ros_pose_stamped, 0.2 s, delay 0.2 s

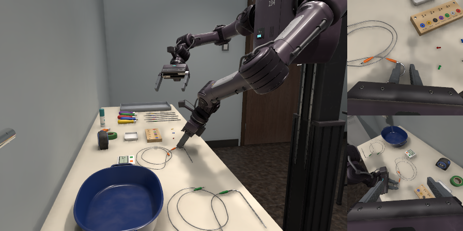R 458 -183 232, 36 65 -67, 85 -52 -5, 110. L 430 -84 16, 46 -28 -84, -51 -86 0, 22. Camera 626 901 374, -16 -96 -23, -99 17 -1
right_pose: {position: {x: 0.4580, y: -0.1830, z: 0.2325}, orientation: {x: -0.801, y: -0.438, z: -0.345, w: 0.217}}
right_gripper: {position: 0.1100}
left_pose: {position: {x: 0.4299, y: -0.0843, z: 0.0160}, orientation: {x: 0.926, y: -0.253, z: 0.271, w: 0.075}}
left_gripper: {position: 0.0219}

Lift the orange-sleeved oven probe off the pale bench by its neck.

right_pose: {position: {x: 0.4582, y: -0.1831, z: 0.2324}, orientation: {x: -0.801, y: -0.438, z: -0.345, w: 0.217}}
left_pose: {position: {x: 0.4299, y: -0.0844, z: 0.0160}, orientation: {x: 0.926, y: -0.252, z: 0.271, w: 0.076}}
left_gripper: {position: 0.0000}
